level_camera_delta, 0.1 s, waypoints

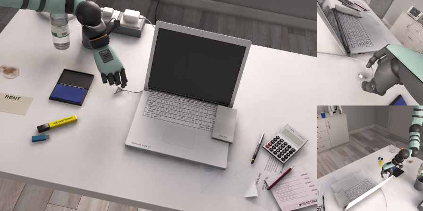R -47 851 860, 11 99 9, 53 2 -85, 21, tips 15 21 124, 23 72 125, 5 43 74, -11 40 66, -27 37 60. Base. Camera 1628, 8 74 67, 99 -11 0

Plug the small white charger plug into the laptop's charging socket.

R502506501499499501501t500499500i500500500m500500500r500500500l500501500 B500500500
